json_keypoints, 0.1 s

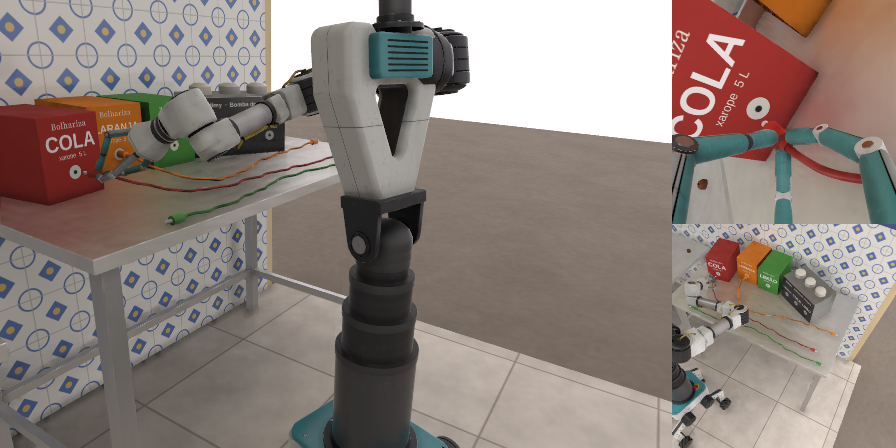R 613 256 887, 77 34 -53, -49 -21 -85, 10, tips 0 -13 198, 10 3 200, -9 5 199. Base. Camera -533 671 1178, 66 -67 -33, -70 -71 4
{"arm": {"points": [519.7, 215.3, 951.1, 619.9, 259.2, 899.6, 605.4, 252.9, 874.6], "thumb": [0.0, -13.4, 198.1], "index": [9.6, 2.7, 199.8], "middle": [-9.2, 4.5, 199.4]}, "base": [0.0, 0.0, 0.000]}

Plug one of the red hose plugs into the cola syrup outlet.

{"arm": {"points": [524.1, 219.9, 952.9, 622.8, 259.6, 896.4, 612.8, 255.4, 879.6], "thumb": [0.0, -6.6, 196.2], "index": [-5.2, -3.2, 193.2], "middle": [4.6, -3.1, 194.0]}, "base": [-0.1, 0.1, 0.000]}
